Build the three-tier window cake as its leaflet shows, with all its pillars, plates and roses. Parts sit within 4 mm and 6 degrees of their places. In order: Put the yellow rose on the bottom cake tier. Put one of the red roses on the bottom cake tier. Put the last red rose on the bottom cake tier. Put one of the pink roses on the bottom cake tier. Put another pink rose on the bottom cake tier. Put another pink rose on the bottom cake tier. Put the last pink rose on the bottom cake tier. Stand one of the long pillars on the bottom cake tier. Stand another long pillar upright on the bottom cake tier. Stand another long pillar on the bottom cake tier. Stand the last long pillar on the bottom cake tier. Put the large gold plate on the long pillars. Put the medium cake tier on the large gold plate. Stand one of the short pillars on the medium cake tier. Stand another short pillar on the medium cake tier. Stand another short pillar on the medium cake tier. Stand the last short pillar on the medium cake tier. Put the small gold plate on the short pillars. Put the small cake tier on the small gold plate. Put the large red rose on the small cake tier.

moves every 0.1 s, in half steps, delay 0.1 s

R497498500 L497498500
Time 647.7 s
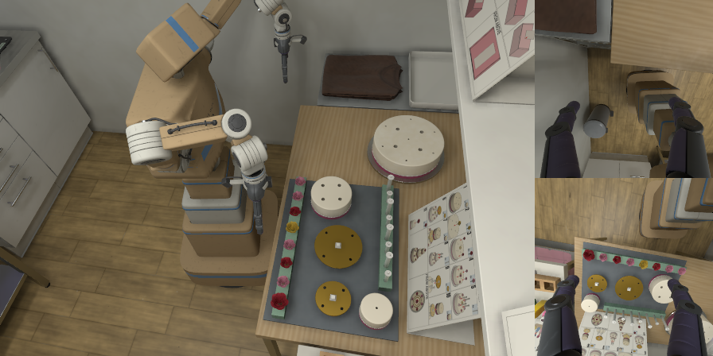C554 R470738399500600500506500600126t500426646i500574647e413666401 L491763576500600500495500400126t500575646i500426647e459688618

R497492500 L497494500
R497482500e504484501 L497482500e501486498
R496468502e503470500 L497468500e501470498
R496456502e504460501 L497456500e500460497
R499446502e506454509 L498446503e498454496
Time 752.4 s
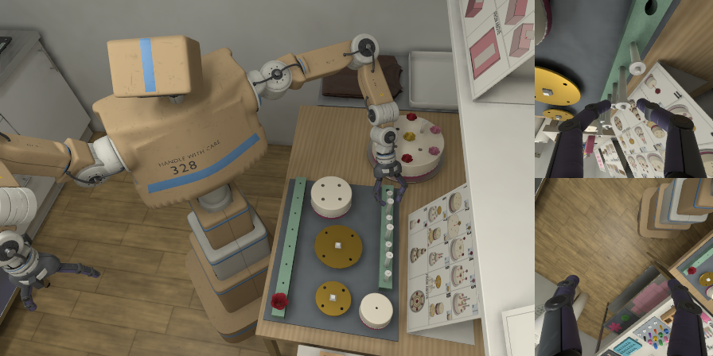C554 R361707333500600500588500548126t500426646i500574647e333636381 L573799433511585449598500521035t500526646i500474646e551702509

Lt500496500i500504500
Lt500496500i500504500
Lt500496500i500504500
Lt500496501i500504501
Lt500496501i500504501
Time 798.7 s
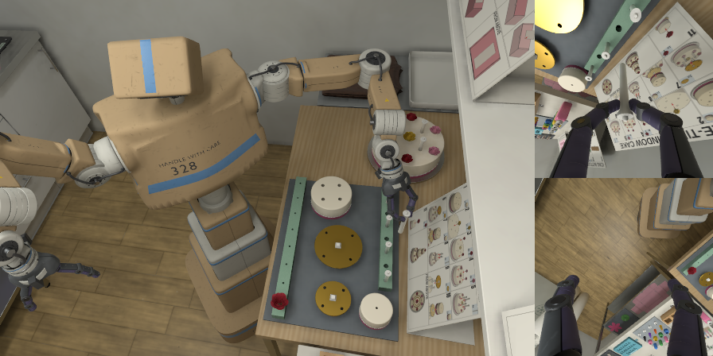C554 R361707333500600500588500548126t500426646i500574647e333636382 L577769408529585456583500555008t500514646i500489646e556699492

L547496598500478500500
L541498601501478498500
L535496604503478500500
L532494604502478501500
L525496606500478500500
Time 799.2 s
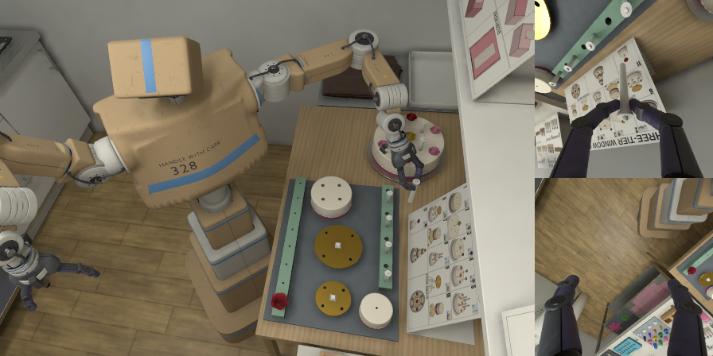C554 R361707333500600500588500548126t500426646i500574647e333636382 L589769435538585463570500571008t500514646i500489646e549697512

L519496607500478500500e461496571
L512496607500478500500e457498568
L507496608500478500500e453498565
L501496608501478498500
L497496608501478498500
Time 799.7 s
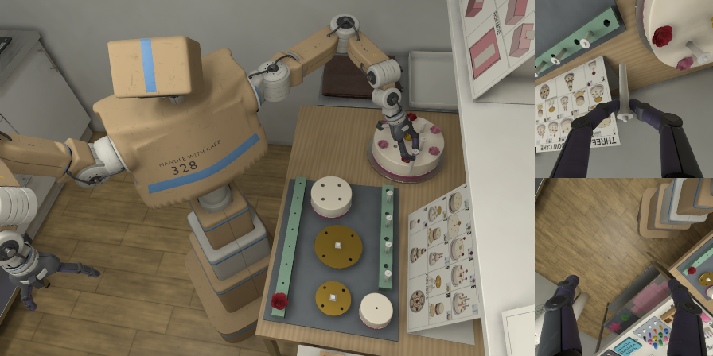C554 R361707333500600500588500548126t500426646i500574647e333636382 L592768464545585471554500584008t500514646i500489646e536695531

L493496610500478500500
L488498609500478500500e440496550
L487504608502480501500e439502544
L488510596500484500500
L491518576500488500500
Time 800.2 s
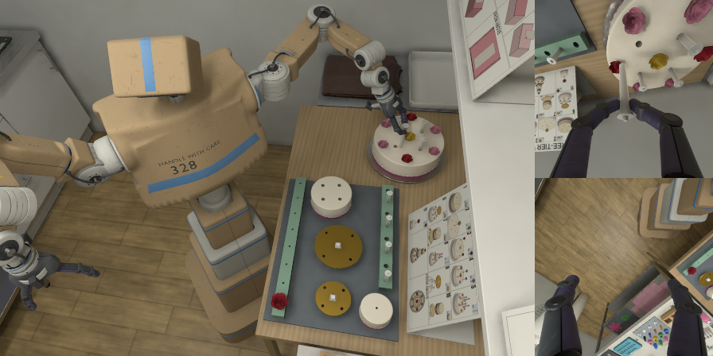C554 R361707333500600500588500548126t500426646i500574647e333636381 L590770493549585480537500593008t500514646i500489646e519695544

L493526542
L495522516
L498510506
hold
Li500515494
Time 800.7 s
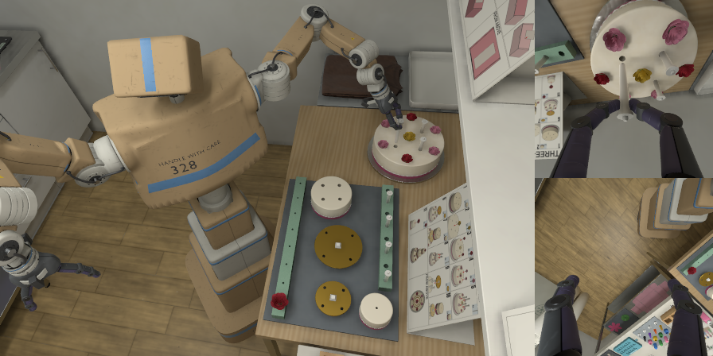C554 R361707333500600500588500548126t500426646i500574647e334636381 L590774499549585482535500594008t500514646i500489646e516696546

hold
L498502499501500498500
L498512496503500500500
L498518496503500500500
L498522499503500500500
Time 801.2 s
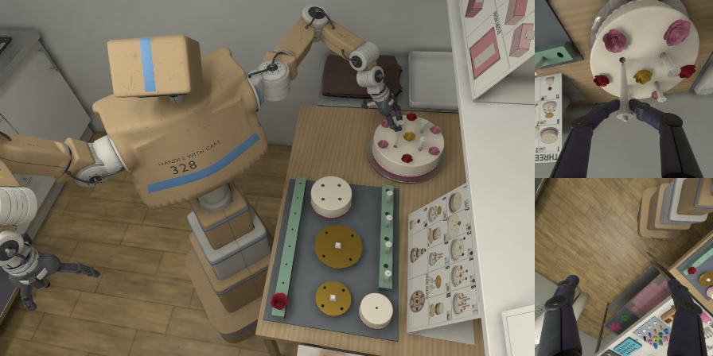C554 R361707333500600500588500548126t500426646i500574647e334636381 L590777498549585483535498594008t500514646i500489646e518696545

L497520500
L498518503
L496522502
L497530500e504518498
L498536499e504524498
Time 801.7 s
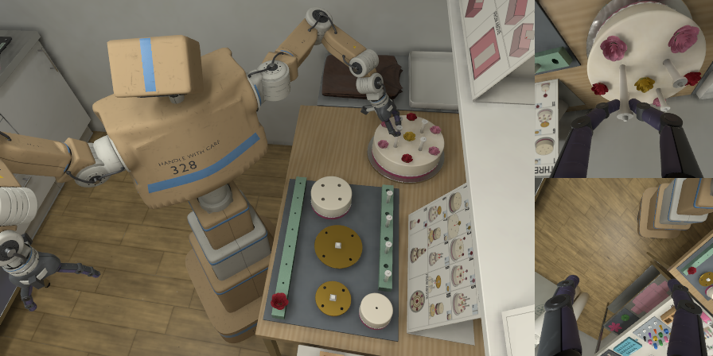C554 R361707333500600500588500548126t500426646i500574647e334636381 L590785498549585484535498594008t500514646i500489646e519699544

L499538502
L496536502
L496532502
L496522502
hold
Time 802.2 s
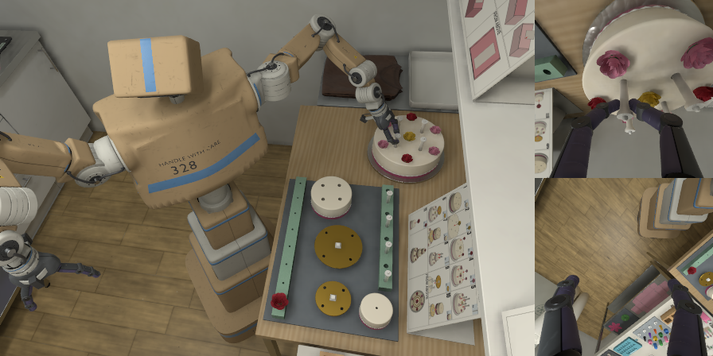C554 R361707333500600500588500548126t500426646i500574647e334636381 L590794498550585484535498594008t500514646i500489646e521704543

hold
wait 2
Lt500495498i500508497
L499496502t500501500i500501500
Lt500502500i500498500
Lt500504500i500496500
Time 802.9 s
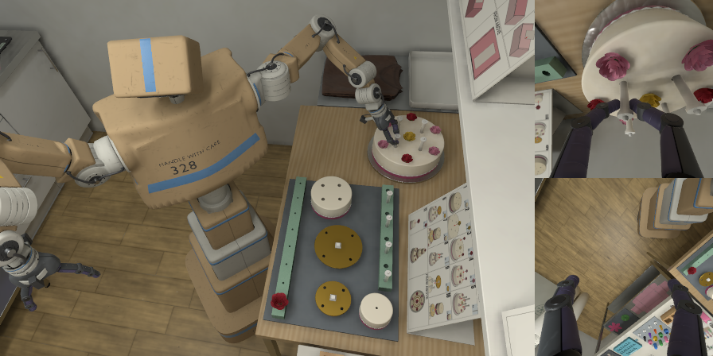C554 R361707333500600500588500548126t500426646i500574647e334636381 L590794498549585484535498594012t500516646i500488647e521704543

Lt500510500i500488500
L498494499t500522500i500476500
L497476500t500530500i500468500
L497456500t500534500i500464500
L496440492t500535500i500463500
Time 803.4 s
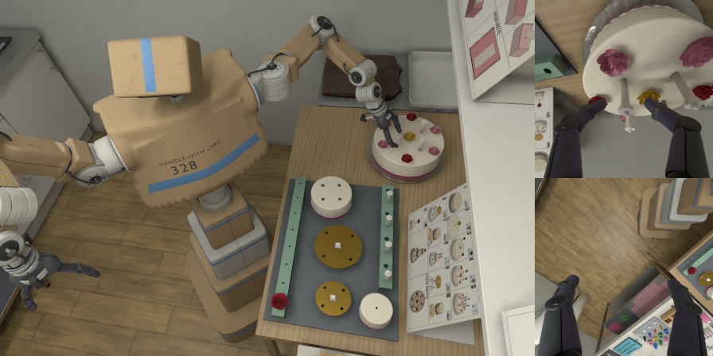C554 R361707333500600500588500548126t500426646i500574647e334636381 L590790498550585484535498594079t500550647i500454648e520702543

L493436480500502500500t500524500i500472499
L485454451500510500500e510490493
Re500500500 L477476420500516503500t500504499i500494499e533500480
L475498404500520503500
L474512398500522503500
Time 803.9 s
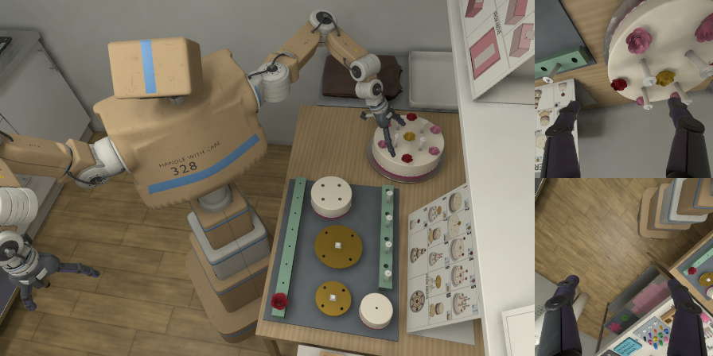C554 R361707333500600500588500548126t500426646i500574647e334636382 L585781482547586479544498590126t500574646i500426647e526699540

L470522400502524504500
L464524398502526504500
L459526402500526503500
L454524405500524503500
L450524410500524503500
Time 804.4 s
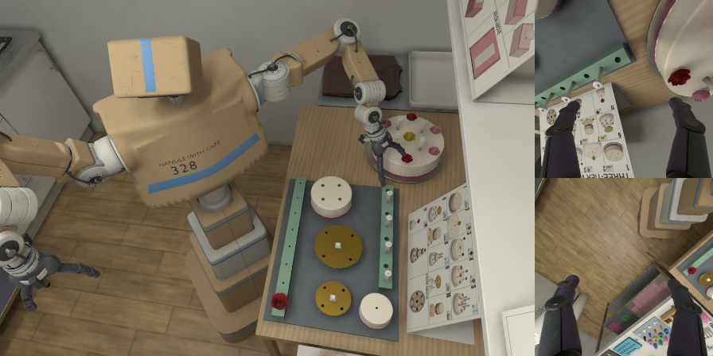C554 R361707333500600500588500548126t500426646i500574647e333636382 L575789452538588470565498576126t500575646i500426647e542699524

L446524412500524503500
L441524415500524503500
L436524419502524504500
L431524423502524504500
L427524425502524504500e526510402
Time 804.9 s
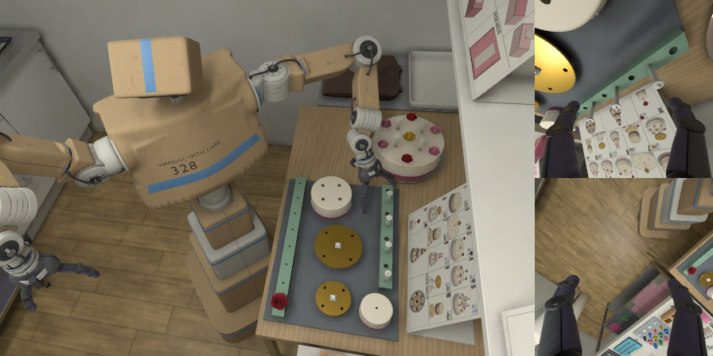C554 R361707333500600500588500548126t500426646i500574647e333636382 L560796431529589465579499561126t500575646i500426647e553702501

L423524429500524503500e518512403
L419524431500524503500e511512398
L415526436502524504500e501520398
L417526437503524502500e496524399
L419532441502522501500e487532405
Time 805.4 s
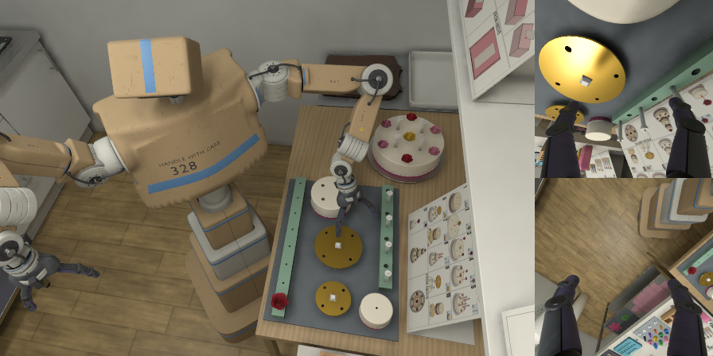C554 R361707333500600500588500548126t500426646i500574647e333636382 L536805411518591461592499540126t500575646i500426647e556706474

L429536449502516501500e483534417
L453538470500508503500e482530444
L477534488499504502500
L491520498
hold
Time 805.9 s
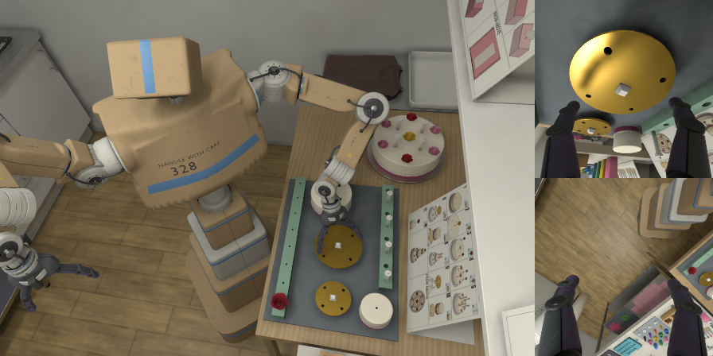C554 R361707333500600500588500548126t500426646i500574647e333636382 L527813404514591461594500535126t500575646i500426647e552713461

hold
hold
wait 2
L500498503
L502498504
hold
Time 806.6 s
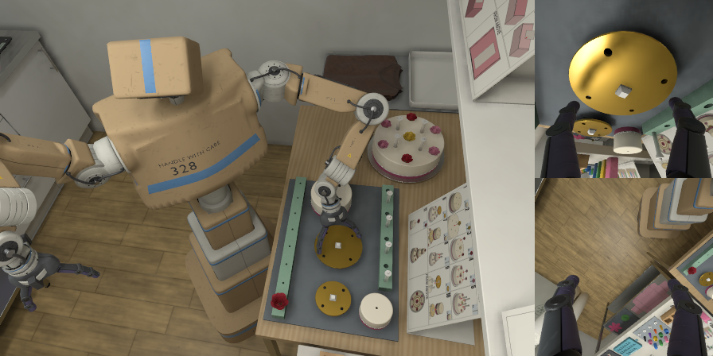C554 R361707333500600500588500548126t500426646i500574647e333636382 L527813405514591461594500535126t500575646i500426647e552713461

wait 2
Lt500501499i500499499
Lt500509496i500491496
Lt500518488i500481489
Lt500523484i500476485
Lt500518485i500480486
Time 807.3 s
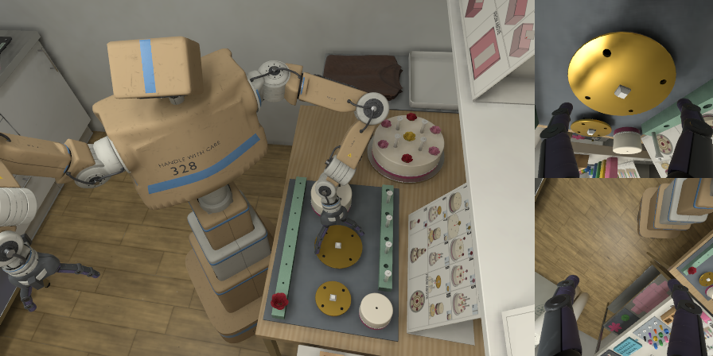C554 R361707333500600500588500548126t500426646i500574647e333636382 L527813405514591461594500535126t500596632i500405635e552713461

Lt500509492
hold
hold
hold
L499508502
L497520500
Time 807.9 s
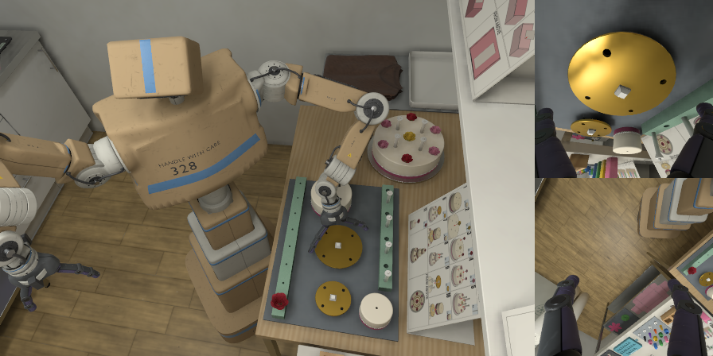C554 R361707333500600500588500548126t500426646i500574647e333636382 L527813405514591460594500535126t500601627i500398629e552714461

L497528500
L498532503
L499528502
L499520502
L499510502
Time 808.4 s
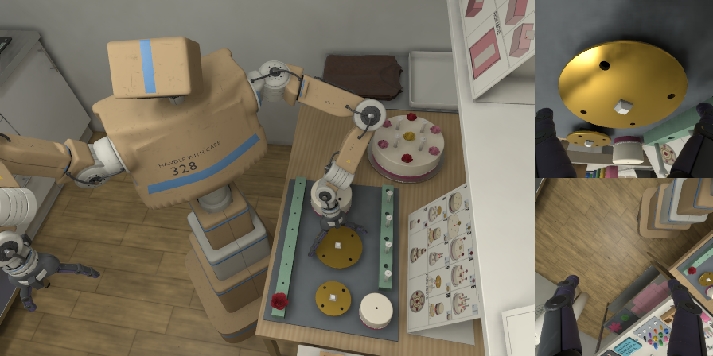C554 R361707333500600500588500548126t500426646i500574647e333636382 L527821405514591461594500535126t500601627i500398629e550719460

hold
hold
hold
Lt500495504i500506503
hold
Lt500495504
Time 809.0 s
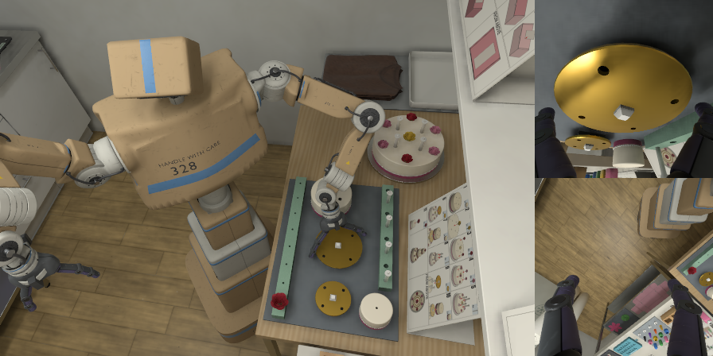C554 R361707333500600500588500548126t500426646i500574647e333636382 L527822405514591461594500535126t500598630i500403632e550719460

Lt500494505i500506503
Li500505503
Lt500495504i500505504
Lt500495504i500505504
Lt500495504i500506504
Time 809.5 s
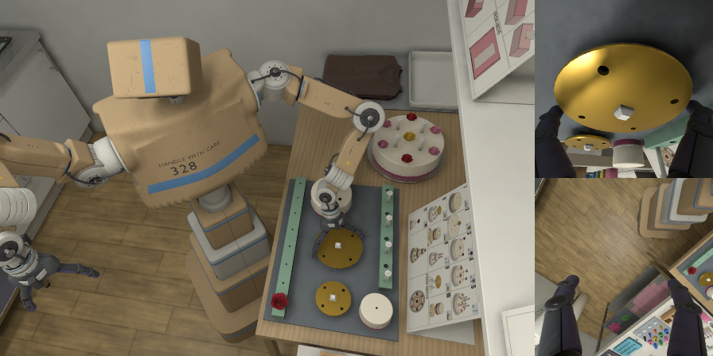C554 R361707333500600500588500548126t500426646i500574647e333636382 L527822405514591461594500535126t500590636i500410637e550719460

Lt500500499i500503502
Lt500495502i500511505
Lt500489505i500521509
Lt500485508i500527511
Lt500485508i500525510
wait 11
L500496503
L500478503
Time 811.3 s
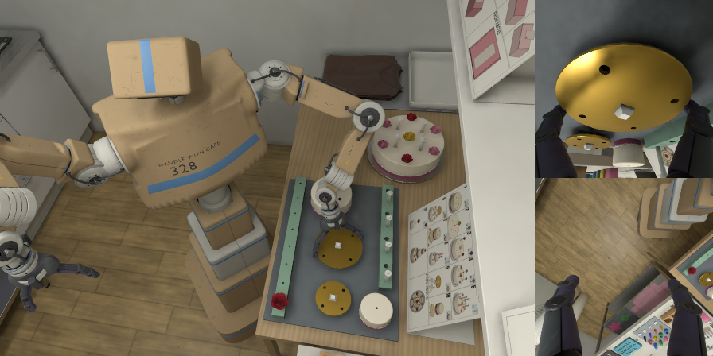C554 R361707332500600500588500548126t500426646i500574647e333636382 L527822405514591461594500535126t500588637i500413638e550719460

L505456504500498500500e510470503
L516432515500490500500
L532416527501480498500
L554422541501472498500
L571440551500468500500
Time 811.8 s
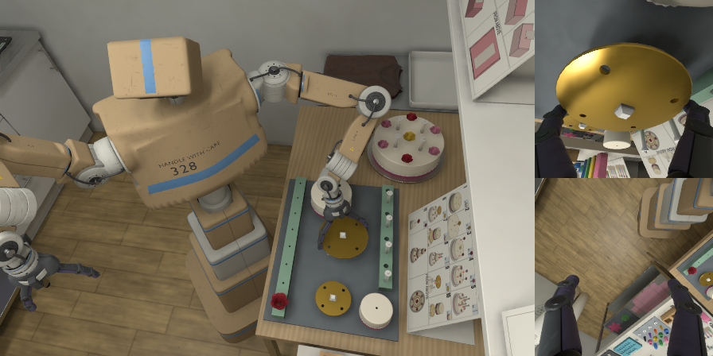C554 R361707333500600500588500548126t500426646i500574647e333636382 L534805410520591463588500547126t500589637i500413638e555708468

L579456557500466500500
L586466562501464498500e508470569
L583472565501464498500e499478567
L581474569501464498500e497482570
L579474572500464500500
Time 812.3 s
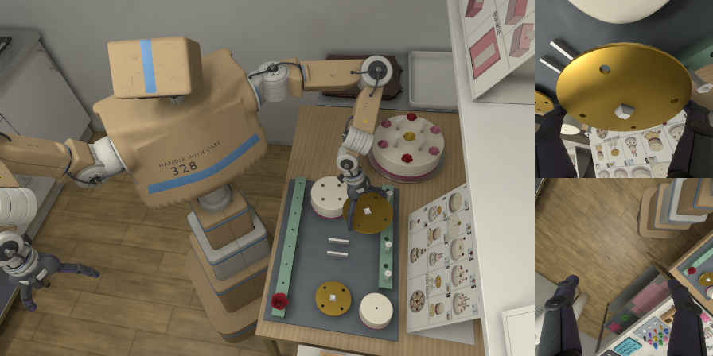C554 R361707333500600500588500548126t500426646i500574647e333636382 L557796427530591471569500573126t500589637i500413638e556701489

L576474575500464500500
L572476577501466498500
L571474579501466498500
L564474581501466498500
L562472584501464498500
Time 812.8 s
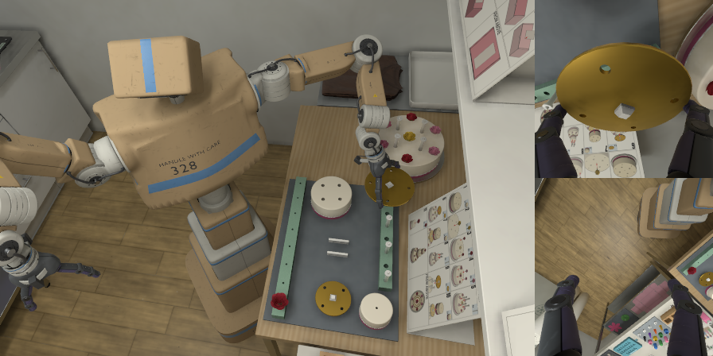C554 R361707333500600500588500548126t500426646i500574647e333636382 L577790448538591482542500591126t500589637i500413638e551699508

L558472589501464498500
L554472591501464498500
L550472593501464498500t500485507i500523509e472508547
L546472595501464498500
L542474597500464500500
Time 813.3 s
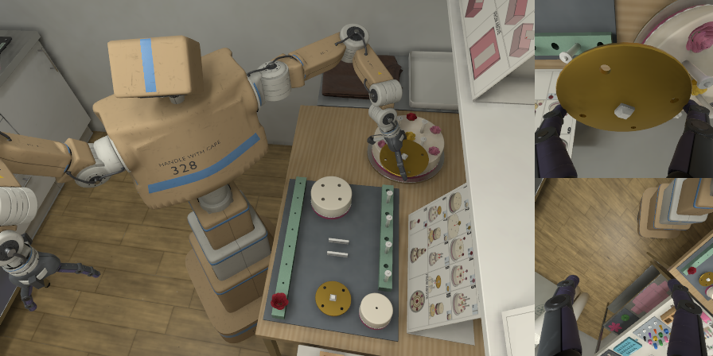C554 R361707333500600500588500548126t500426646i500574647e333636382 L592784473542591496510500600126t500589637i500413638e543701522

L541474598501464498500
L538476599501466498500
L535482596501466498500
L530498593501470498500
L527514578501480498500
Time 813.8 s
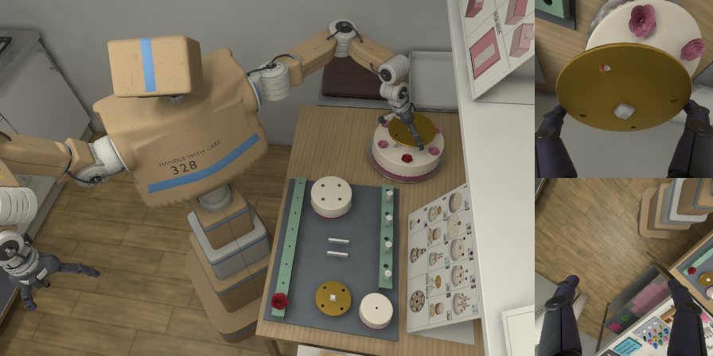C554 R361707333500600500588500548126t500426646i500574647e333636382 L602780499541591508479500598126t500589637i500413638e537701530

L516528552501488498500e496510502
L506530519
L499518504
hold
hold
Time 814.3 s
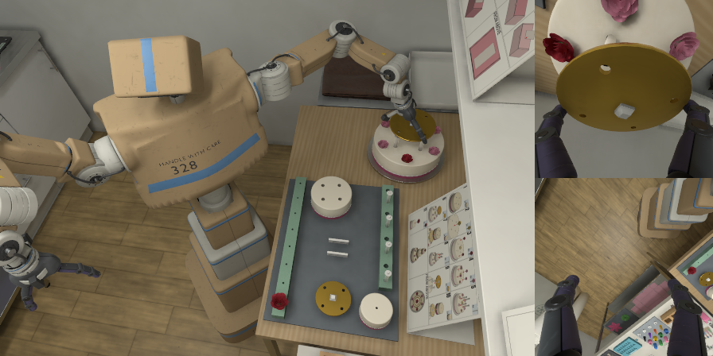C554 R361707333500600500588500548126t500426646i500574647e333636382 L605786507541591511473500596126t500589637i500413638e537702530

hold
hold
hold
L497496498
hold
hold
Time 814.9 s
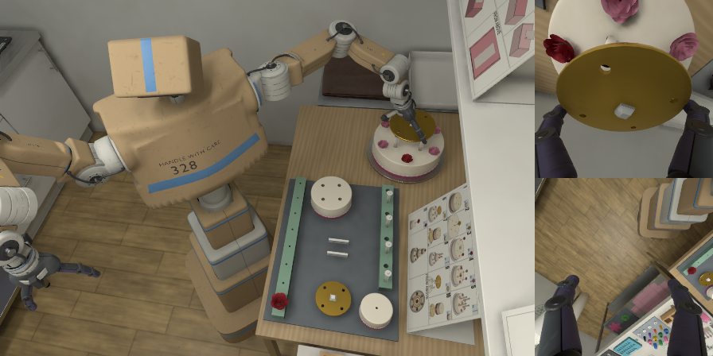C554 R361707333500600500588500548126t500426646i500574647e333636382 L605786506541591511474500596126t500589637i500413638e537702530

hold
L497500500
L498506499500498500500
L498508499
L497508500
L496510502
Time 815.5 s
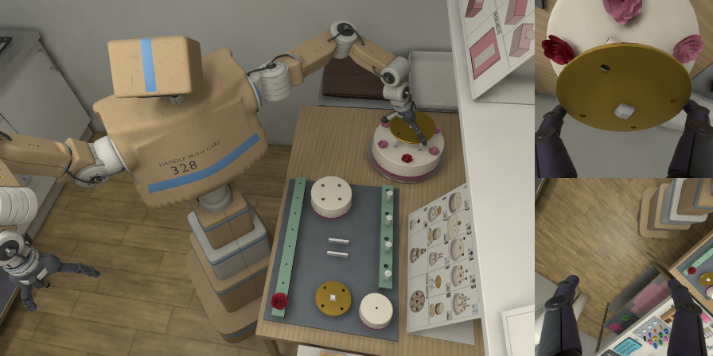C554 R361707333500600500588500548126t500426646i500574647e333636382 L605789506540591512473500596126t500589637i500413638e538702529

L497508500
hold
L497498500
hold
L497496500
Lt500488506i500516508
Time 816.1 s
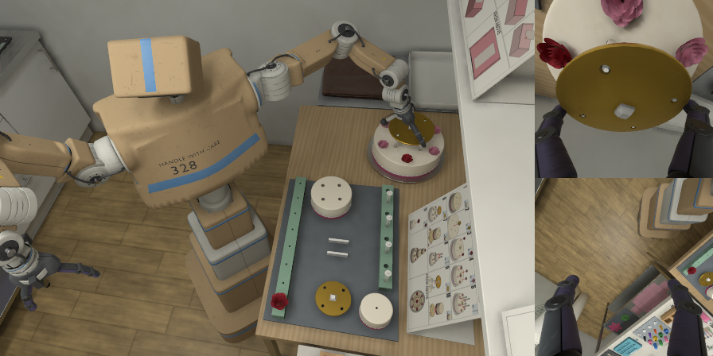C554 R361707333500600500588500548126t500426646i500574647e333636382 L604790506541591511473500596126t500589637i500413638e538702529

Lt500496502i500505503
Lt500501499i500499499
L497494500t500504497i500498498
Lt500505496i500496497
Lt500509492i500490494
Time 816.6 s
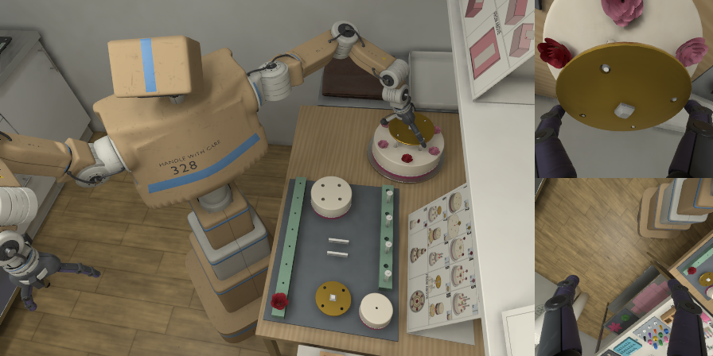C554 R361707333500600500588500548126t500426646i500574647e333636382 L604790506540591511473500596126t500592634i500409636e538702529

L499494502t500506494i500492495
L499476502t500504497i500495497
L497456500t500501500
L494448491500502500500
L490454477500506500500
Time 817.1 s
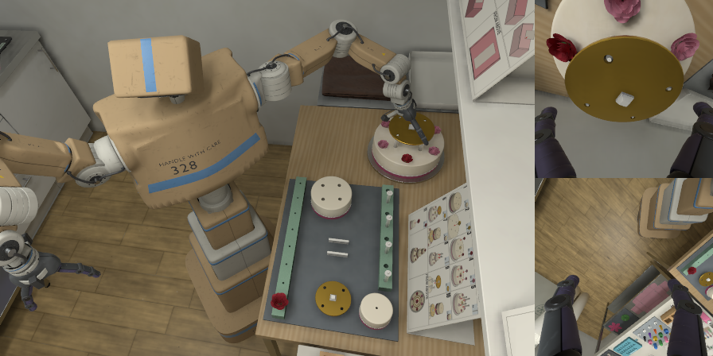C554 R361707333500600500588500548126t500426646i500574647e333636382 L604783505541591511473500596126t500599629i500401631e537701530

L484468455500516500500
L480484440500526500500
L480494437500534500500
L479500444500536500500e500508500
L481502448500538500500
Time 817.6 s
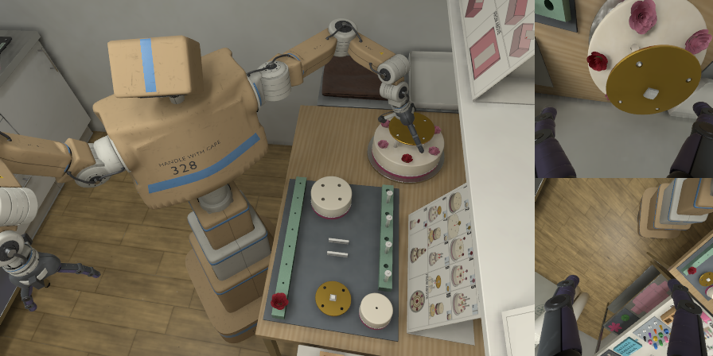C554 R361707333500600500588500548126t500426646i500574647e334636382 L600779490542591501498500600126t500599629i500401631e538701529

L481502448499538502500
L480504447499538502500
L479504449500538500500
L476504449500538500500
L473504450499538502500
